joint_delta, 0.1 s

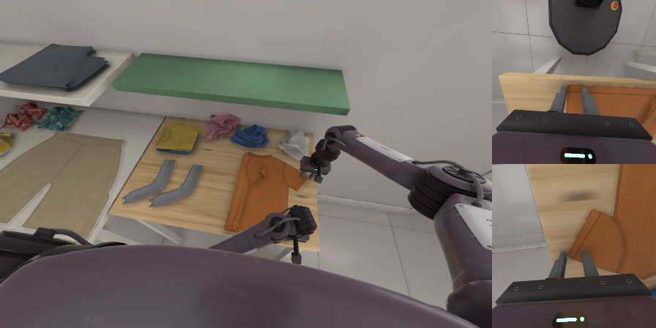R joints 66 26 -93 54 -61 -8 117, 577 -188 16, 7 8 -99, 0 100 8, 30. L joints 4 -3 -56 88 -10 -96 65, 295 -100 16, 0 7 -100, 1 100 7, 29. Torso joints 828. Base. Head 10 56. Camera 126 10 726, 55 10 -83, 17 -99 0

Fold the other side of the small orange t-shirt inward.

R499499500497501501499500 L500502499496501505500500 B500500500 E501500
